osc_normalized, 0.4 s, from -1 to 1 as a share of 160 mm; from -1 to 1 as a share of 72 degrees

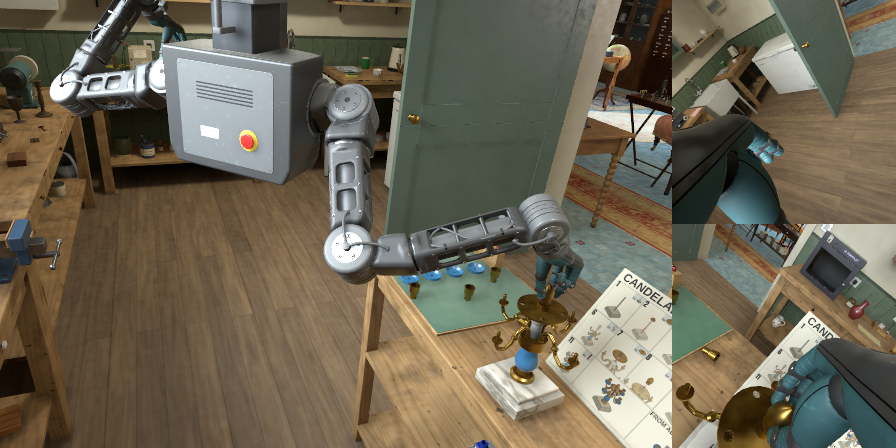R 20 -726 286, 0 1 -100, 82 -57 -1, 19, tips 15 30 124, 25 64 125, 6 64 125, -10 40 61. L 325 501 572, 0 0 -100, -100 0 0, 96, tips 15 12 123, 21 -106 124, 4 -106 125, -13 -107 122. Base. Camera -964 -666 861, 81 36 -46, 43 -90 6

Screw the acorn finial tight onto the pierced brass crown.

[0.001, 0.003, 0.000, 0.000, 0.000, -0.605, 0.92, 0.000, 0.000, 0.000, 0.000, 0.000, 0.000, 0.000, 0.000, 0.000, 0.000, 0.009, -0.020, 0.000, 0.000, 0.000, 0.000, 0.000, 0.000, -1.00, 0.000, 0.000, 0.000, 0.000, 0.000, 0.000, 0.000, 0.000, 0.000, 0.000, 0.000, 0.000, 0.000, 0.000, 0.000]
